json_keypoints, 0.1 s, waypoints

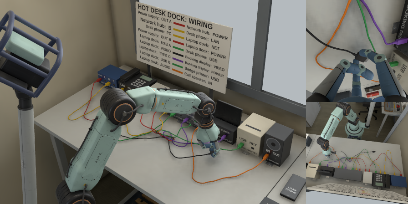R 522 -216 46, 11 -10 -99, 74 -65 14, 25, tips 0 28 103, 16 6 148, -15 6 148. Base. Camera -504 -883 1179, 59 56 -58, 65 -76 -7
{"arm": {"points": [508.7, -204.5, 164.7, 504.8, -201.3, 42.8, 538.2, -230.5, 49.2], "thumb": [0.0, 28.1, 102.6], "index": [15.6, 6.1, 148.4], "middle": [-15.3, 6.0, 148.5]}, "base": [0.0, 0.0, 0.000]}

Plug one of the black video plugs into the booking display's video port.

{"arm": {"points": [515.5, -195.7, 164.1, 518.3, -198.0, 43.3, 542.7, -214.3, 47.8], "thumb": [0.0, 28.1, 102.5], "index": [-8.2, 4.4, 137.0], "middle": [8.5, 3.6, 137.1]}, "base": [-0.1, -0.6, 0.000]}
